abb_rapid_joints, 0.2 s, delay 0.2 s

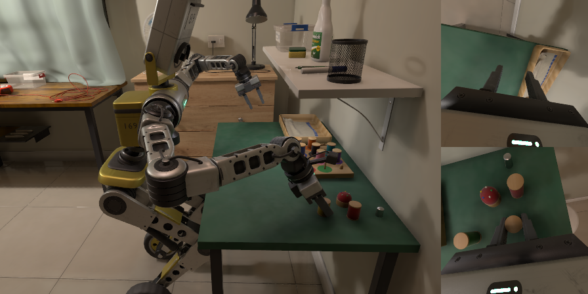R joints 70 77 -70 107 67 -62 34, 513 -388 742, 57 -1 -82, -2 -100 1, 29. L joints 134 76 -118 127 -91 78 -43, 409 294 830, 42 -3 -91, 90 -6 42, 49. Torso joints 175. Base. Camera 246 -1012 1212, -1 91 -42, 100 0 -3
T_ROB_R: MoveAbsJ [70.0,76.9,-69.9,106.8,66.8,-62.1,34.4], vmax, fine, tool0;
T_ROB_R: g_MoveTo 29.1;
T_ROB_L: MoveAbsJ [134.1,75.6,-118.2,127.3,-91.1,78.3,-42.9], vmax, fine, tool0;
T_ROB_L: g_MoveTo 49.2;
Set_torso [175.0];
Set_base [0.0,0.0,0.0];

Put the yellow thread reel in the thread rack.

T_ROB_R: MoveAbsJ [71.8,77.0,-68.3,106.7,69.1,-64.9,33.2], vmax, fine, tool0;
T_ROB_R: g_MoveTo 0.0;
